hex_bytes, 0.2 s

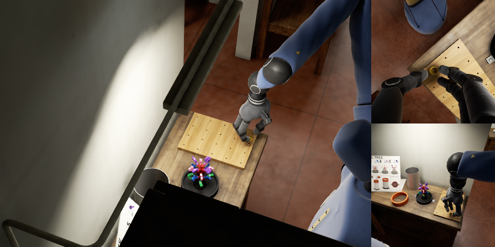R 261 1593 1258, 0 100 0, -91 0 -41, 23, tips 0 -24 177, 15 22 179, -15 21 178. Camera 1655, 1 78 63, 100 -2 0

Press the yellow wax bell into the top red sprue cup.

7FF7F0857800800800CD9800800800800800800800800800
